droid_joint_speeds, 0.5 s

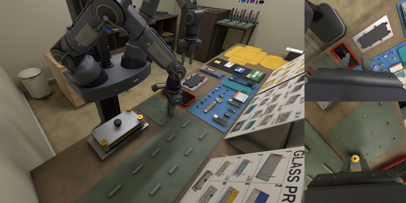R joints -28 64 5 88 -33 44 -3, 445 65 22, 0 0 -100, -87 48 0, 27. L joints 28 8 19 121 -29 51 -28, 348 300 171, 1 0 -100, 61 79 0, 35. Torso joints 512. Base. Camera 755 -377 533, -54 54 -65, 70 72 1

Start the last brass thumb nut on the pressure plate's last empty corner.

[0.00, -0.05, 0.02, 0.01, 0.02, 0.05, -0.02, 0.87, -0.01, 0.00, 0.00, 0.00, 0.00, 0.00, 0.02, 0.68, 0.000, 0.000, 0.000, 0.000]
